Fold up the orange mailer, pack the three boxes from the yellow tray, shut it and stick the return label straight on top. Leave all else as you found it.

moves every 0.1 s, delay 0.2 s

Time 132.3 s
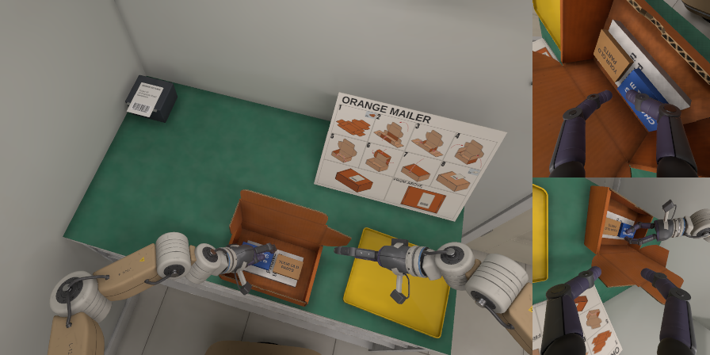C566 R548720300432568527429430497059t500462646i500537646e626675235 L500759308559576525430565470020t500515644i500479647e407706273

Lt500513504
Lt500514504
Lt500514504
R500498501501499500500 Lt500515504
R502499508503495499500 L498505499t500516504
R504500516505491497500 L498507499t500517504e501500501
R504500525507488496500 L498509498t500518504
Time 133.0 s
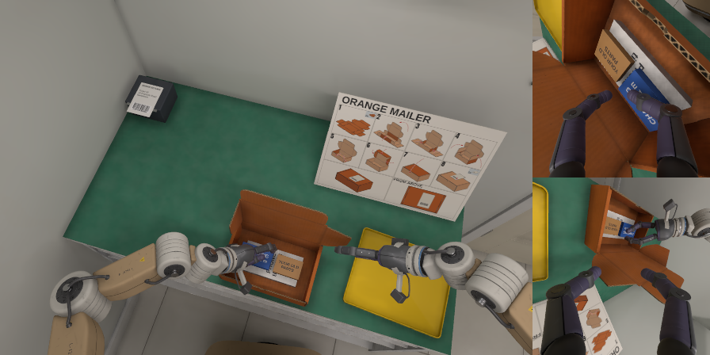C566 R548720301432568527429430496059t500462646i500537646e626675235 L500759308560576526430565470022t500517644i500479647e407706273

R499500528508487495500 L498509498t500519505
R486500522506491496500 Lt500521506
R476500514501498497500 Lt500523506
R475499507495505499500 L499508499t500525506
R480498503490511500500 Lt500526506
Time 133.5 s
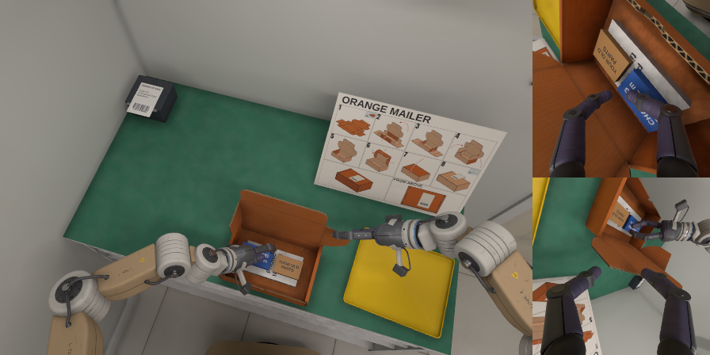C566 R545721313432570521427436476059t500462646i500537646e616672247 L500759308560576526430565470020t500515643i500479647e406706273

R486498499487515501500e490497507 Lt500528506
R491499497486517503500e497501503 Lt500528506
R494500495487518506500e505506498 Lt500529506
R496501493488519508500 Lt500529506
R496501492491518510500 Lt500530506
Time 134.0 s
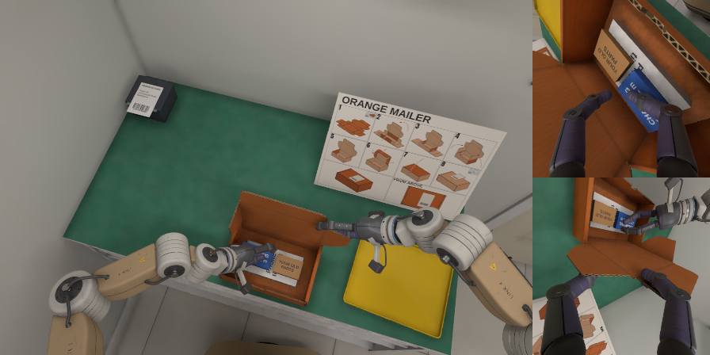C566 R539721313435572522427432505059t500462646i500537646e612672250 L500759308560576526430565470020t500516643i500479647e407706273

R495502493493518512500t500501501 Lt500530506
R494503493494518514500 Lt500531506
R494504494495517517500
R493504495497514519500 L498510498t500531506
R494503496500511520500t500499500i500499501
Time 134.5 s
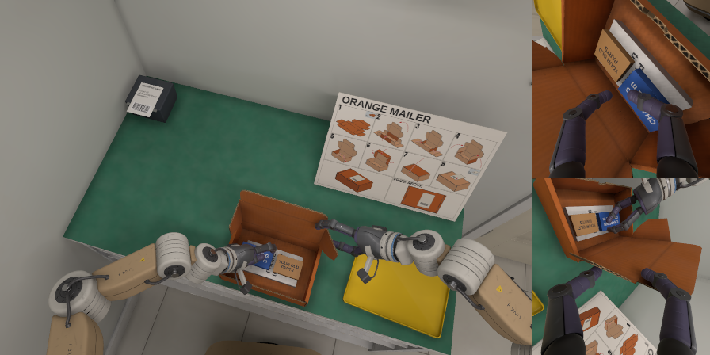C566 R536722310429561536451421538058t500463646i500538646e620682242 L500759308560576526430565470022t500517644i500479647e407705273

R498500495504505520500 Lt500532505
R504495494508499518500
R511491493512493515500i500499500
R514488495511491512500
R512490500501493511500i500500499 Lt500532505
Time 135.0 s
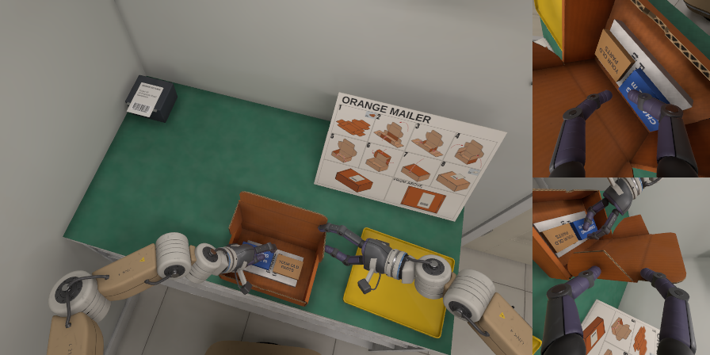C566 R536721308418537544479409536059t500461646i500537647e626693233 L500759309560576526430565470022t500518644i500479647e407705273

R507492505489496509500t500502500
R503494509481498508500
R499495511478500507500
R488497511481501506500t500502499
R478496510488501504500 Lt500533505
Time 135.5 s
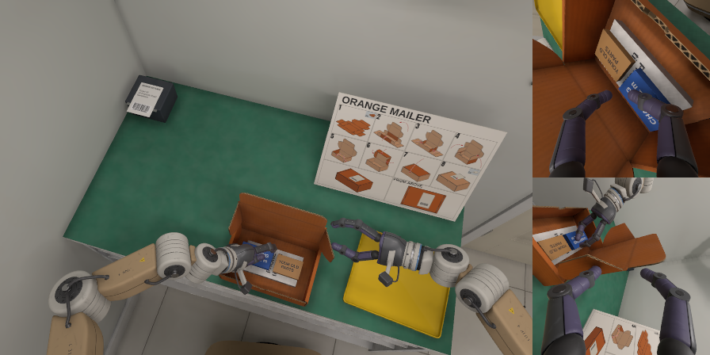C566 R541717310409526533493413549058t500462646i500537646e625694233 L500759309560576526430565470022t500518644i500479647e407705273

R474495509499499500500
R474493510508497497500
R477493509516496494500e489492515
R480493508521496492500
R486495503523496492500
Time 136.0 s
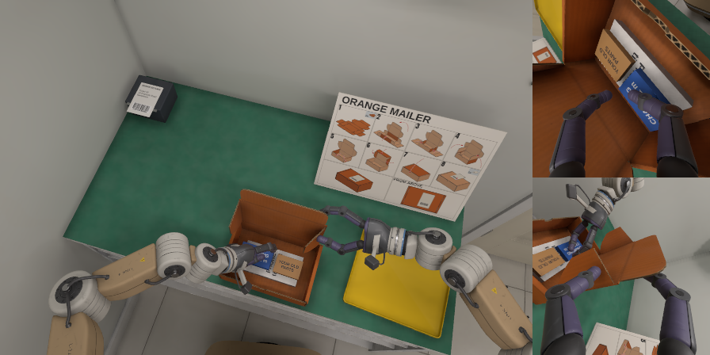C566 R532716315408527529491415551059t500461646i500537646e620695240 L500759309560576526430565470022t500518644i500479647e406705273

R490497498523497492500t500503501
R494499494524498492500t500504501i500500501 Lt500534505
R495501492524500493500i500501501
R495504492525501493500
R494506493525503493500
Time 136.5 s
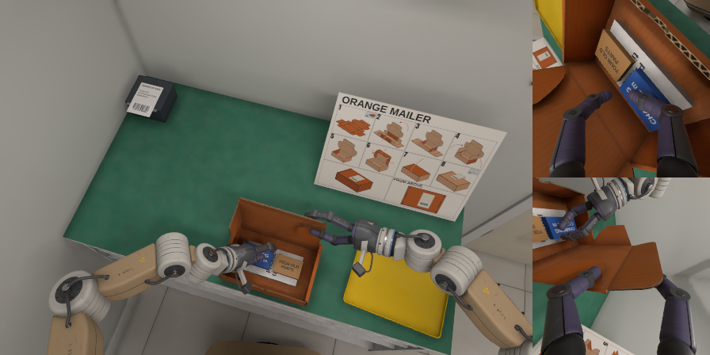C566 R527715314411527536475404512058t500463646i500537647e620693241 L500759309560576526430565470023t500518644i500479647e407705273

R494509493525504493500t500501500 Lt500534504
R494513493524504494500t500499500
R495519495521504495500t500497500
R496524496515503495500t500493501i500499500
R498524498506501495500t500491501i500497500 Lt500533504
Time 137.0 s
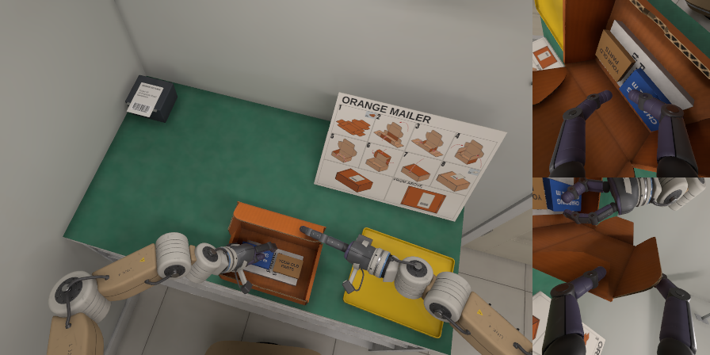C566 R526719311416521549466408480052t500470645i500539647e623697236 L500758309560576526430565470023t500519644i500479647e407705273

R501519498497499493500t500490501i500494500
R503511498489498489500t500492501i500497500
R505502497484497484500t500505500i500493500e499468516
R507497496481496482500t500515498i500481498e495460521
R508496496480496481500t500525494i500466493
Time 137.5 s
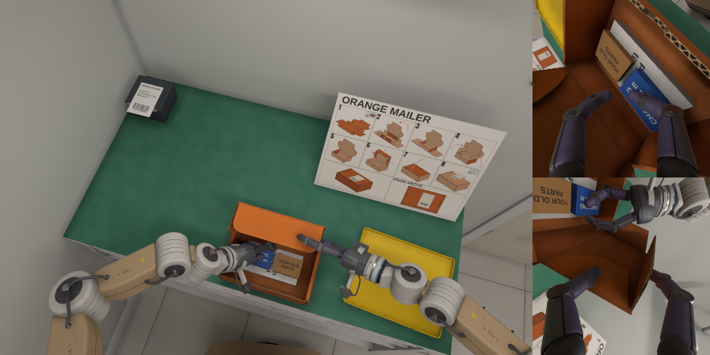C566 R527727310418535546454413484066t500462646i500545647e622696237 L500759309560576526431565470023t500519644i500479647e407705273

R508496496480496481500t500527491i500456488
R509496496483496481500t500512496i500470493
R508496498490494482500t500487505i500501502
R507498500497491482500t500472507i500518504
R505496503506487483500i500520504
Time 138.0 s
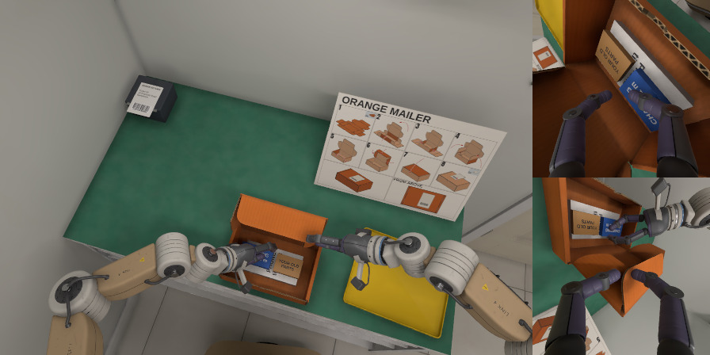C566 R530725308429565527433426503015t500490639i500522643e617681246 L500759309560576526431565470023t500519644i500479647e407706273

R503494505513485484500i500516501
R502495506515484487500i500509500
R501496506515483490500i500504500
R498497506515481495500i500500501
R495498507513481500500i500497500
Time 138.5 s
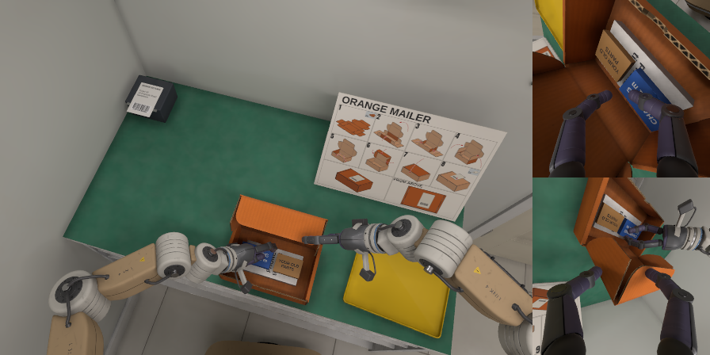C566 R533723310442578522419449471066t500463646i500546647e609668252 L500759309560576526431565470023t500519644i500479647e407706273

R490501508508485504500i500494500
R484503508503489506500i500492500 Lt500533505
R477505507496493506500i500492500
R476508507491496503500i500491500
R481508505491498501500i500492499
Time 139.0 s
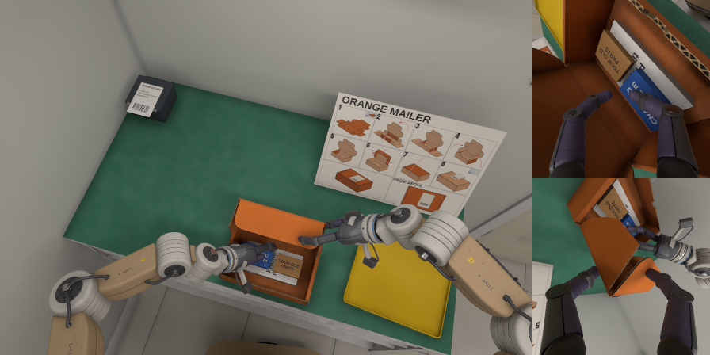C566 R528723314433573517432450447065t500462646i500543647e606670254 L500759309560576526430565470023t500519644i500479647e407705273

R486506503493499500500i500492499 Lt500532505
R493503501i500493500
Ri500493500
Rt500502501
Ri500494501
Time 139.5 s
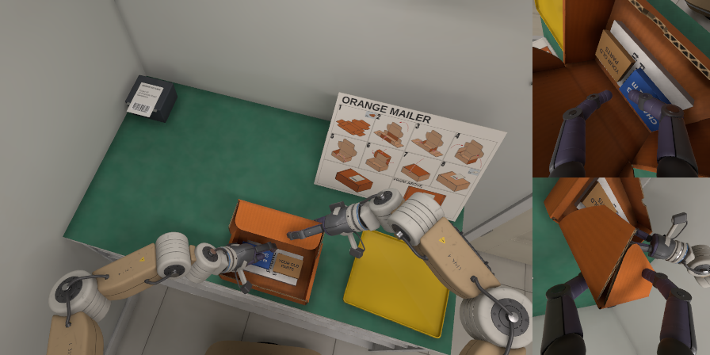C566 R522726316431572506435442450059t500461646i500537646e595670261 L500759309560576526430565470023t500519644i500479647e407705273

R498501499499501499500t500503500
L497509496
Ri500496500 L497503495
R498501499500500500500 L495495492
R498500499 L491485488499502500500
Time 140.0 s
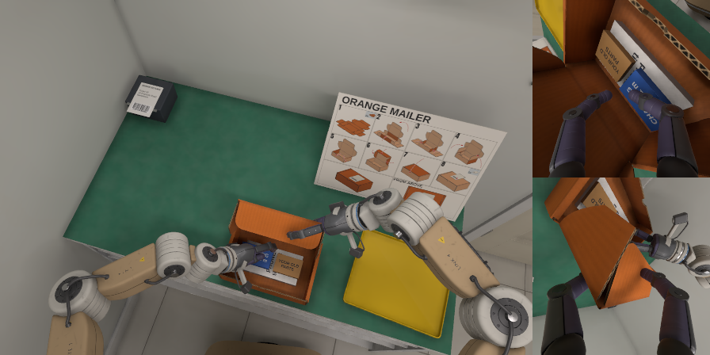C566 R522726316432573506435443450057t500462646i500536647e594670261 L500758309560576526430565470024t500519645i500479647e407705273

Ri500497500 L485478484500503498500t500524502
R497500499500500499500 L474476480502506495500t500513500
R497500498501500499500 L464477480503509492500t500495499
Ri500498500 L456483488503510490500t500479498
L451489498502510490500t500477498
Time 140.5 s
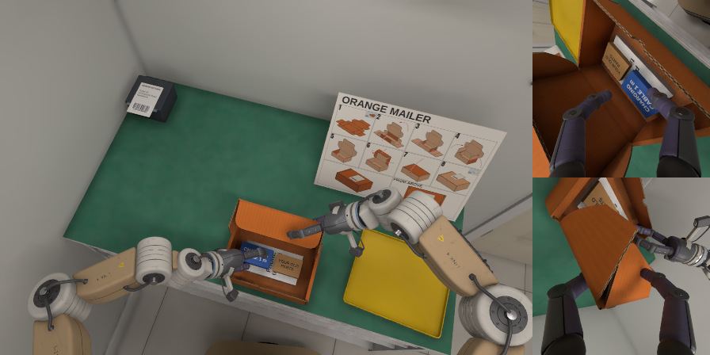C566 R521726316432573505435443449056t500462646i500536647e594670261 L493749302564573524431568475052t500547649i500479647e398702271

R498501498501500500500 L448493507502510489500t500484498
R498502496503500499500i500499500 L448496514503508489500t500492498
R497503490509500497500 L451498521503502490500t500497499
R495505485514500495500e518501491 L455499527503496491500
R494506480517500494500e520501490 L460499531503489491500
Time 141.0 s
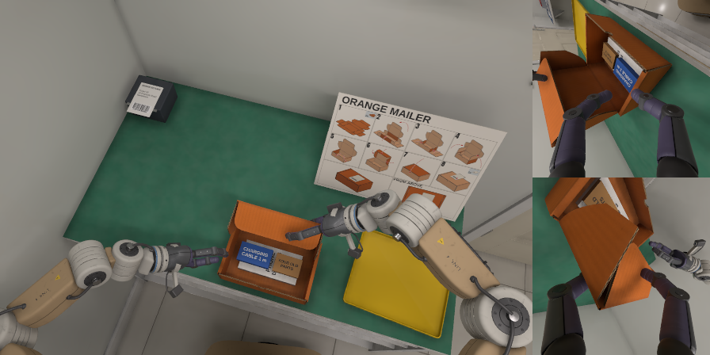C566 R520726315433574510435448445057t500463646i500537647e597671259 L465745306580558517443582488026t500522646i500479647e373700253

R494507478519500492500e517501491 L461500534503484492500
R494509477518499491500e509502495 L464500532503482494500e492500489
R494511478517499489500 L466499530503481496500e493498489
R494514478517499487500 L467497529503479498500
R494517478517499486500t500501500 L468497526503478499500
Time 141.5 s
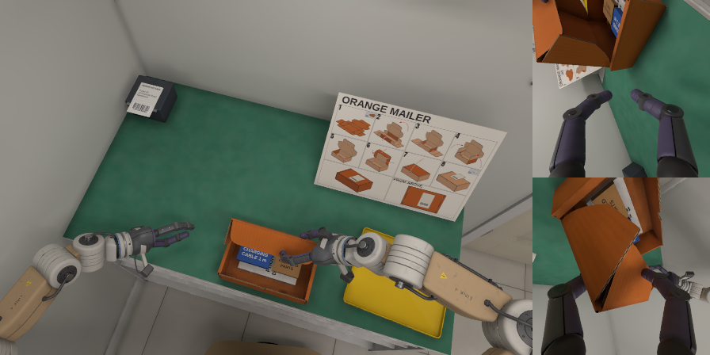C566 R517730306444576532430478432058t500463646i500537647e604670256 L446744324579546540458589480026t500522646i500479647e367699245

R494518480516500486500 L468496527503478499500
R495518482515501486500 L469496526503479499500
R496520484515502486500 L469497526503478499500
R497520486515502486500i500496500 L469497525503478499500
R498519488513503487500 L469498523503478499500
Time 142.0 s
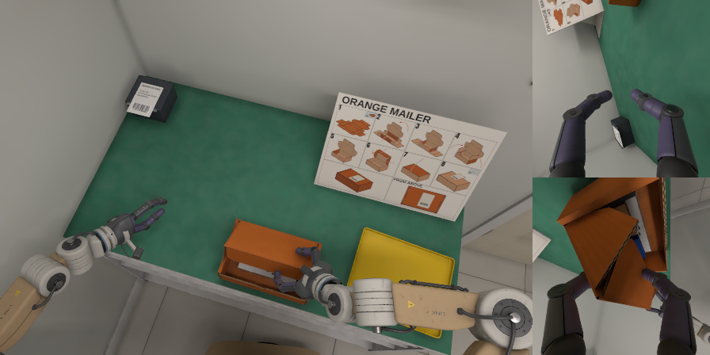C566 R514739297463576554430515430059t500463646i500538647e592669261 L428743339559542568470591470026t500522646i500479647e365700240

R498516490510503490500t500500499 L469499521503478499500
R498511491504502494500e463496505 L468500519503478500500
R499506490497502498500i500495499e483494501 L468501518503478500500
R500500490488502502500e508493498 L468501518503478499500
R499496491482501505500t500504500e525495496 L468501518503479499500
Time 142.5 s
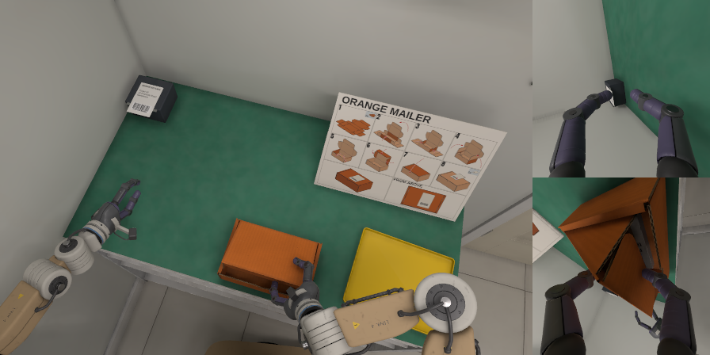C566 R513746293475573564432535435061t500460646i500538647e574668266 L412744350533539586482592466026t500522646i500479647e365703240

R499495492479500506500t500506500i500494499 L469501517502479499500
R499496493479500507500t500507500 L473500514502482500500
R499498493479500507500t500508500 L482500509502487500500
R499501494480500507500t500508500 L493499504501493500500
R499505495483500506500t500506500i500498501 L498499501
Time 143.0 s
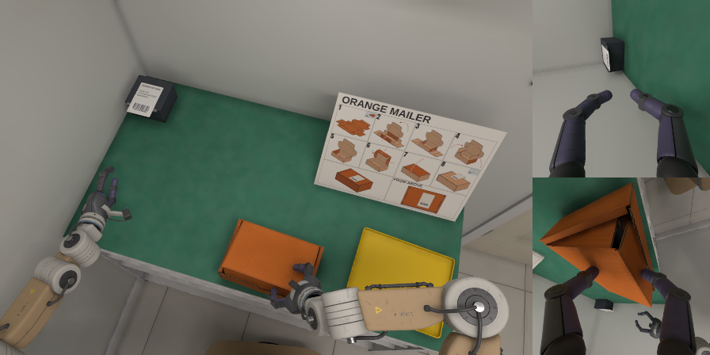C566 R512745289469587539430507429059t500460646i500535646e583666264 L395745360503535594495594466026t500522646i500479647e369708242

R500508497487500504500i500503501
R500510497491500503500i500504501
R500511497494500502500
R501509497496500502500t500501500
R501504498499500501500t500499500
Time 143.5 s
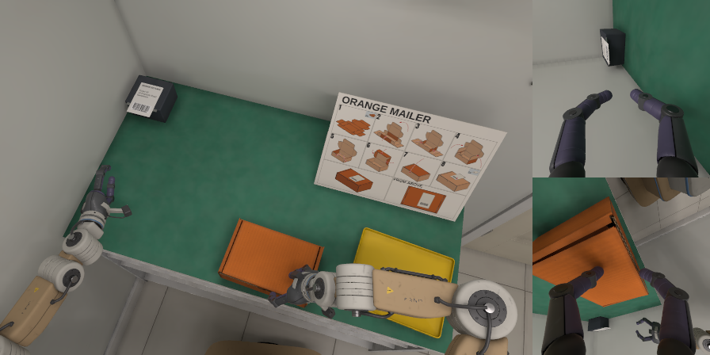C566 R511749287462591518430484430053t500466646i500536647e588670263 L393745361499534594497594466026t500522646i500479647e370709243

R501496498502500499500
R500488498505500498500t500497501
R500475499508500498500t500497501
R501470499509500498500t500497500
R501474499509500498500
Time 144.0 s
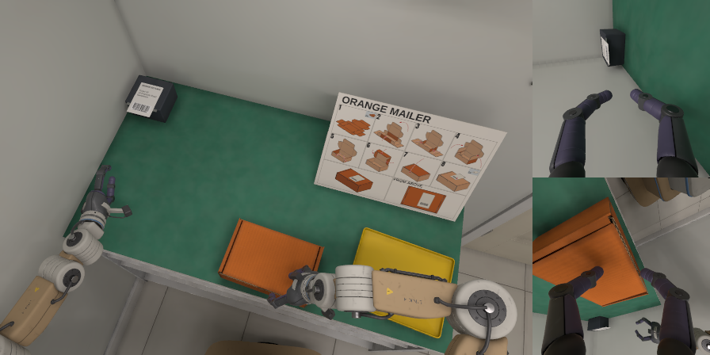C566 R511747287463591520430487430055t500465646i500536647e588671263 L394745361499534594497594466026t500522646i500479647e370709243

R501482499506501498500
R501491499503501499500
R500496499
hold
hold
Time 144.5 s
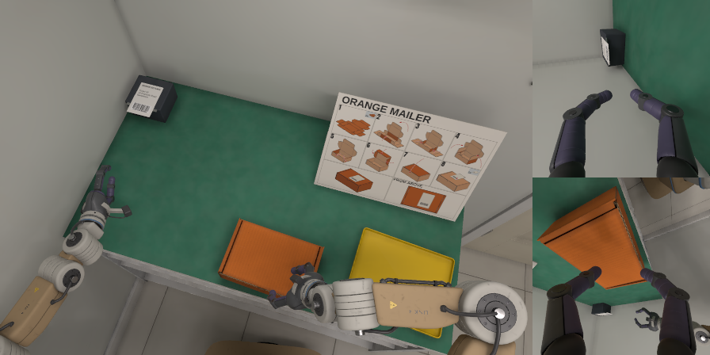C566 R511738287466589530429497429057t500462646i500536647e587662262 L393745361499534594497594466026t500522646i500479647e370709243

hold
hold
R502499498 L500497499
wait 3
B501501498
B508507487
R501499499 L501498499 B518516471
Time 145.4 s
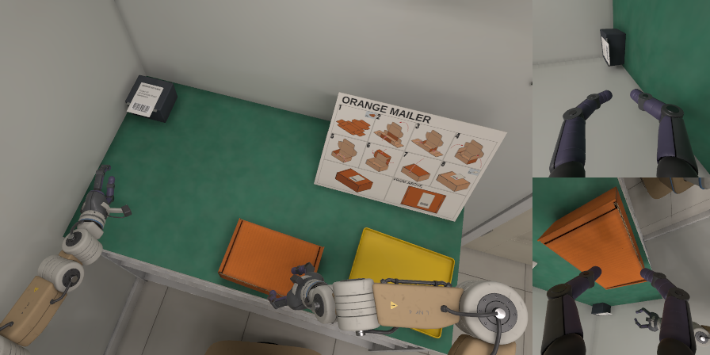C566 R511738287466589530429497429057t500462646i500536647e587662262 L393745361499534594497594466026t500522646i500479647e370709243

L500500501 B528525457
B533528450
B533528450
B527523459
B516514475
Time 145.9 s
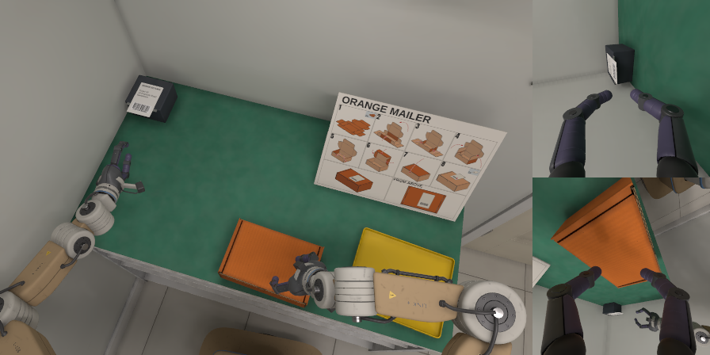C566 R514738298470589534421497439057t500462646i500536647e586663263 L407745386511535593492594466026t500522646i500479647e369709276

hold
hold
hold
hold
hold
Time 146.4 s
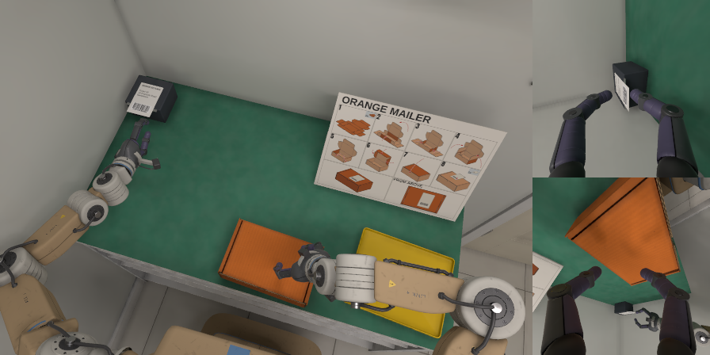C566 R517737301472589536417497444057t500462646i500536647e586662263 L415744396517534593490594467026t500522646i500479647e369709286

hold
hold
Rt500506500i500494500 L495500502t500499500i500501500
Rt500512500i500488500 L488503507t500493498i500510497
Rt500512500i500488500 L480505512t500497500i500504500
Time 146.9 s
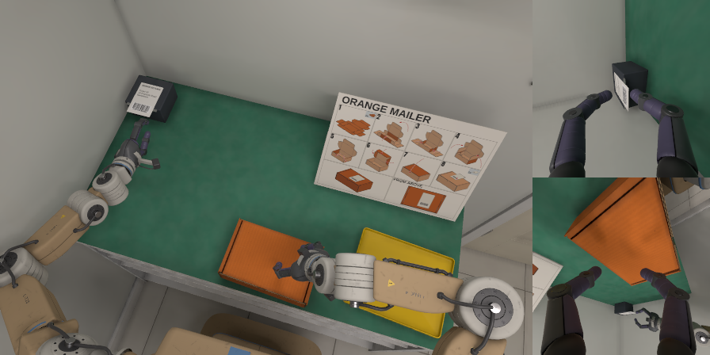C566 R516738302472589536417497444057t500462646i500536647e586662263 L414745397517534592490594467026t500522646i500479647e369709286

Rt500512500i500487500 L476507515t500492497i500512496
Rt500504499i500493498 L477509517t500501501i500498501
Rt500515495i500478492 L482510519
Rt500505499i500493498 L491510522
Rt500513496i500482494 L500509523
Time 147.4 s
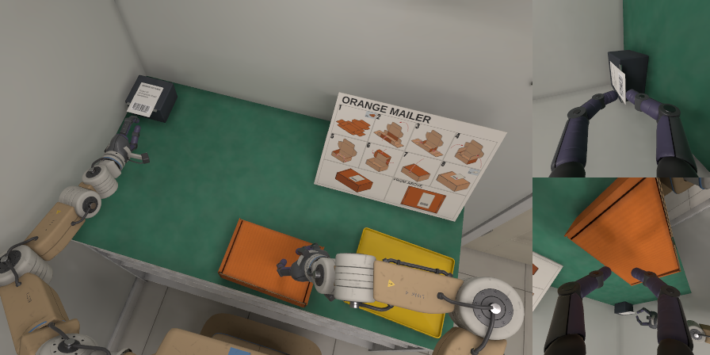C566 R516738302472589536417497444026t500478646i500520646e586662263 L404750405517534592490594467013t500516645i500487645e374711289

Rt500499501i500501502 L504507520
Rt500495503i500509504 L504504516
L503501511
L502500507
L502499502
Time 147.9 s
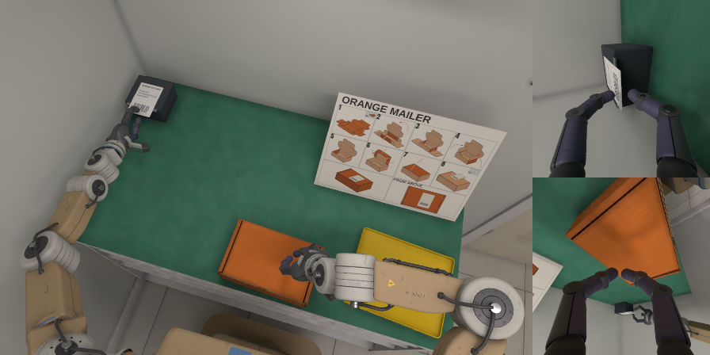C566 R516738302472589536417497444013t500484645i500513645e586662263 L403754416517534592490594467018t500518646i500483646e386712297

Ri500501500
L501497498
hold
hold
hold
R504499500 Lt500495500i500504500
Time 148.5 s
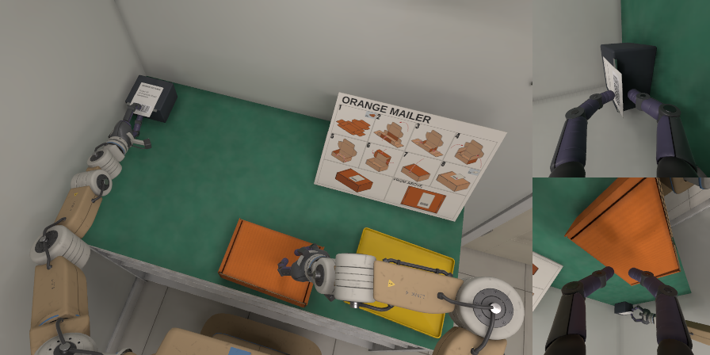C566 R516738302472589536417497444020t500481646i500518647e586662263 L404755418517534592490594467018t500518646i500483646e388712299

R509499501501500500500
R516499502 Lt500495500
R522499502502501500500 Lt500495500i500504500
R526499503502501500500 Lt500495500i500504500
R527499504502501500500 Lt500495500i500504500
R529499505502501500500 Lt500495500i500504500
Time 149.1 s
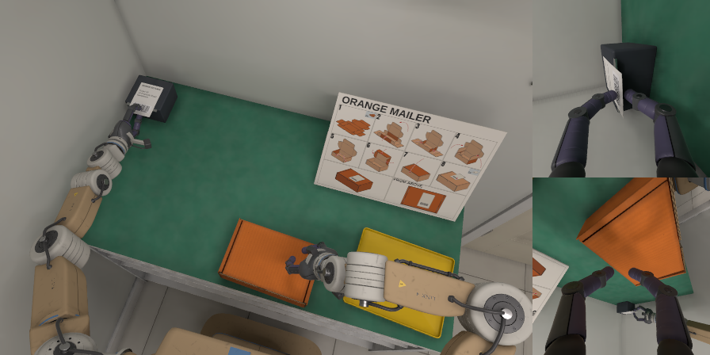C566 R522738303473589537417498444020t500481646i500518647e591663261 L404755418517534592490594467008t500512646i500487646e388712299

R528499505503501500500 Lt500496500i500504500
R528498505503501500500 Lt500499500i500501500
R527498504503501500500 Lt500488494i500518491
R528499504502501500500 Lt500477485i500534478
R528499504502501500500 Lt500470478i500543466
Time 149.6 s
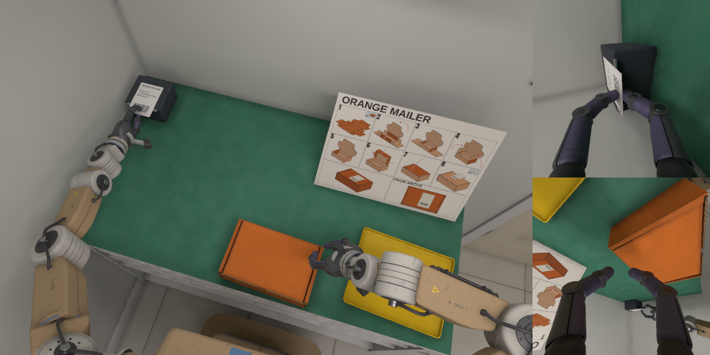C566 R536738306473587542416500446021t500481646i500518647e602666253 L404755417517534592490594467000t500507647i500490647e388712299

R528499505502501501500 Li500542467
R527499504503501500500e514502483 Lt500472480i500542468
R527499504503501500500 L500497496t500473481
R525498504 L500494494i500541469
R521498503502501500500 L500488491
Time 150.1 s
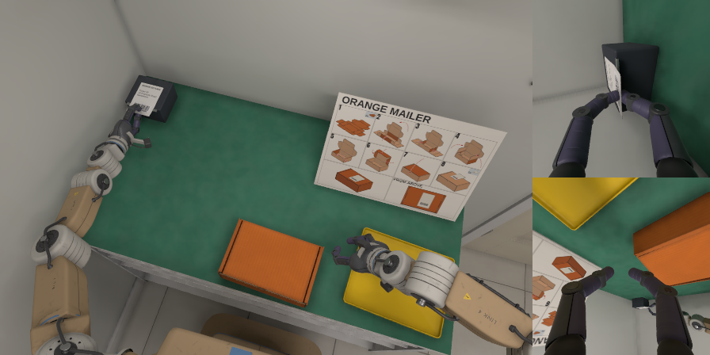C566 R551738309473585545415502447021t500481646i500518647e611668243 L404754418517534593490594467000t500503644i500492645e388712299

R515498501 L499483488
R508499500 L501478486
L506477485500501500500
R501499500 L517478481499503501500e482489491
L527479477498504502500
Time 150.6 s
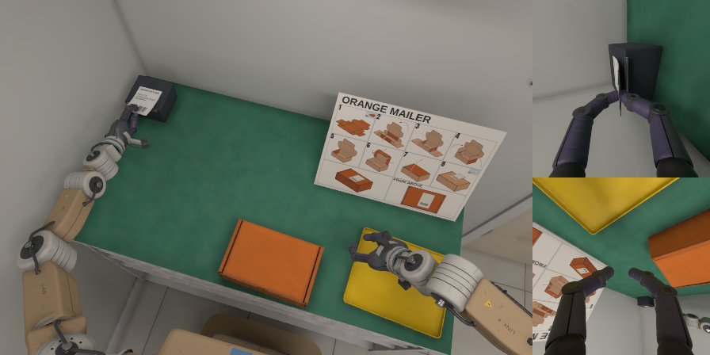C566 R560737311474584548415503448021t500481646i500518647e615669238 L403748414516534593490594467000t500503644i500493645e381710295

L536480473497506502500
L542481471497507502500
L545481470497507502500
L545482471497507502500
L546482470497508502500
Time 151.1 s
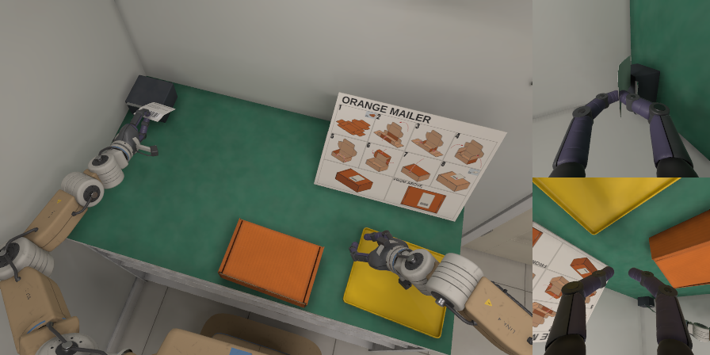C566 R560738311474584548415503448021t500481646i500518647e615669238 L420738401523539589484592464000t500503644i500493645e372705290

L547482470496508503500e506494509
L547484470496508503500e510495512
L547487471496507502500e514498514
L548491470496508502500
L547494469496508503500
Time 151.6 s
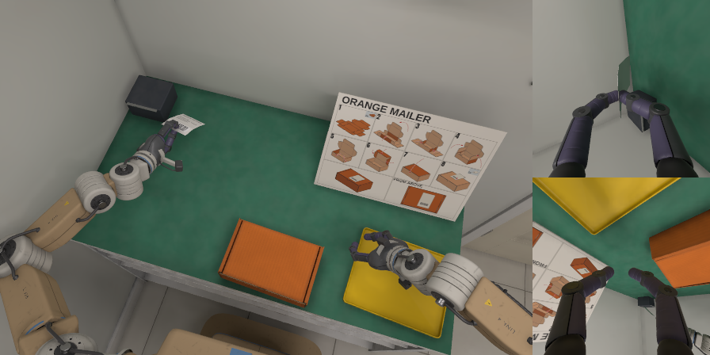C566 R560738311474584548415503448021t500481646i500518647e615669238 L441731387531544584476589462000t500503644i500493645e373703293

L548495469496508503500t500474482i500541468
L547495470497507502500
L547495469496507502500
L546495469496507503500
L548495469496508503500e543493519
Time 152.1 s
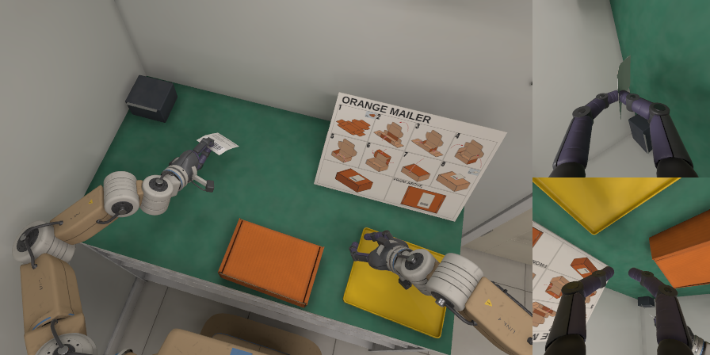C566 R560738311474584548415503448021t500481646i500518647e615669238 L468728370541551576466586461000t500503644i500493645e388705302

L547495469496508503500e545491517
L546495470496507503500e544484517
L547495469496507503500e542475517
L546495469496507503500e541467514
L545495469496507503500e540465511
